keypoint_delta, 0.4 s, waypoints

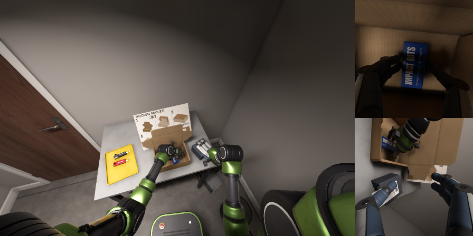R 140 695 363, -51 56 66, -34 -83 44, 72, tips 0 -45 146, 12 44 146, -12 44 146. L -22 920 417, -9 98 19, 96 4 27, 55, tips 0 37 145, 12 -35 146, -12 -36 146. Base. Camera 941, 0 75 66, 100 0 0

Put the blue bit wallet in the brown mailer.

R500500500502504498499496502t500500500i500500500m500500500 L499460499495500499504500501t500499501i500504501m500502500 B500500500
